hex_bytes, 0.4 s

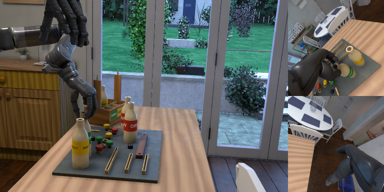R -170 34 660, 0 100 0, 85 0 -53, 96, tips 15 -12 123, 21 106 124, 4 106 125, -13 107 122, -28 104 102. L -205 322 1062, 1 100 0, -96 1 29, 19, tips 15 -28 124, 24 -61 125, 6 -63 125, -10 -40 64, -21 -39 57. Base. Camera 494, 1 23 97, 100 -4 0

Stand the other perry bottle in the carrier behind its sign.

8048048028008008000008008008008008008008008008008008008008008008007A17F5626800800800F6E80C7A67DA7F382B7E97FD8297ED8018027DF7F97FF7DF800800800
